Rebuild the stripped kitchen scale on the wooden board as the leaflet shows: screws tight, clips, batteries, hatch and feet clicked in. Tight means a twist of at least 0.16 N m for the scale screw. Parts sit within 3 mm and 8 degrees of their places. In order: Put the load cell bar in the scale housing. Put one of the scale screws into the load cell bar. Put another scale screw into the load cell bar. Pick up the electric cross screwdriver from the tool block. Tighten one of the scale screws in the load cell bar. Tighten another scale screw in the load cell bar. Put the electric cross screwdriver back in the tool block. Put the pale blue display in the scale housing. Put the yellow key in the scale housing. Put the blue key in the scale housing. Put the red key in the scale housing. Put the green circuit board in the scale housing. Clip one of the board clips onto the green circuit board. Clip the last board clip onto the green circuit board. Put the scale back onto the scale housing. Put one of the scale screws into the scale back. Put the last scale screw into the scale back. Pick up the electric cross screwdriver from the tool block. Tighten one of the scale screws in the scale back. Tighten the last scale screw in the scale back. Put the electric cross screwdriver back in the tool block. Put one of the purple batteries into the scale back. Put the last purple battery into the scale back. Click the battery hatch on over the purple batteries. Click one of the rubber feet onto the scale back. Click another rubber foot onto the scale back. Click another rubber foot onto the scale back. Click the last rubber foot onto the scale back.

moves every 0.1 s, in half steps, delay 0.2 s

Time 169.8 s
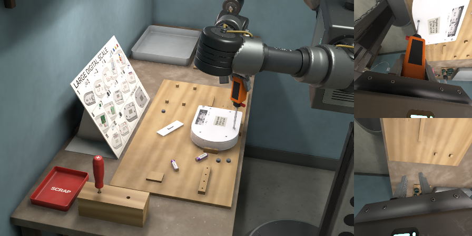C532 R559692671499599514401500488030e589594707 L564684582534587537426500567042e530614496

hold
hold
L500514500
hold
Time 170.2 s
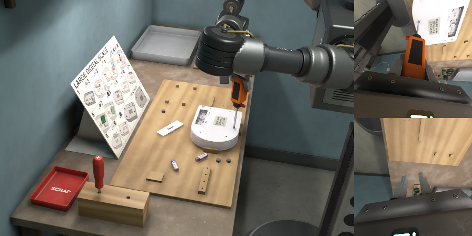C532 R560692671499599514401500488030e589594707 L564684582533587537426500567042e530614496

L500514500
hold
hold
L500514500
